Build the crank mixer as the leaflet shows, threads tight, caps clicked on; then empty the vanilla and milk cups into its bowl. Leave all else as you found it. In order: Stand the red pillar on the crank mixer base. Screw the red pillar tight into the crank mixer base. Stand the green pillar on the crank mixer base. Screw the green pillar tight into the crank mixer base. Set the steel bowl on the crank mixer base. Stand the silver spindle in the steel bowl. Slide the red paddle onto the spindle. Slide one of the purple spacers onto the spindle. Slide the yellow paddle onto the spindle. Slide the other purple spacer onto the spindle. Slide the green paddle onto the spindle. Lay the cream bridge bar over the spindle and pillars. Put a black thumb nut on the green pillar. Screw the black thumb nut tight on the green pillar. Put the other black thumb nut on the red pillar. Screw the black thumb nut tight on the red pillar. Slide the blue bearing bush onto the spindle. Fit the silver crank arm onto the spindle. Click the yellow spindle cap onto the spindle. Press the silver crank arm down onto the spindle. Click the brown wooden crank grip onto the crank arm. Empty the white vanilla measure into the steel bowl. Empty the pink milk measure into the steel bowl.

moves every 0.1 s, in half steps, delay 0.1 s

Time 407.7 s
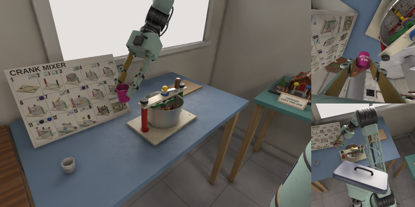C531 R477574408464571439588503452052e553418410

R573492562503486493500
R574496564503486493500
R574500564504486495500
R572504561504486495500
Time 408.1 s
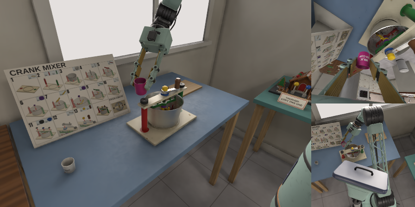C531 R494573423473574438592502461052e562417419

R568508554504488495500
R556514547502492496500
R543518534502494496500
R531522525
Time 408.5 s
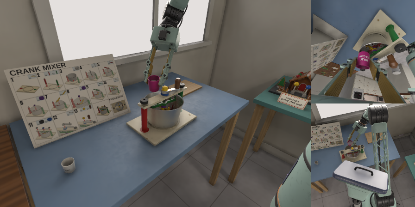C531 R506575433477575438594501467052e568420425

R516520514
R507514507
R501506502
hold
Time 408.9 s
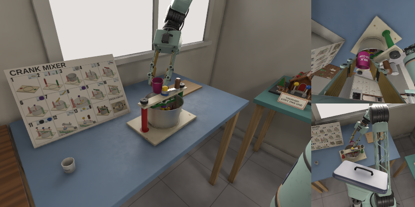C531 R509578434479575438595500467052e568422427

R500500500
hold
R500500500502500499500
R500500500516500495500
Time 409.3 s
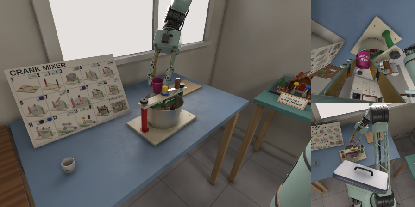C531 R509578435479576438595500467052e568421427

R501498497531500489500
R500496493541500486500
R497496495542500485500
R497494495540498484500
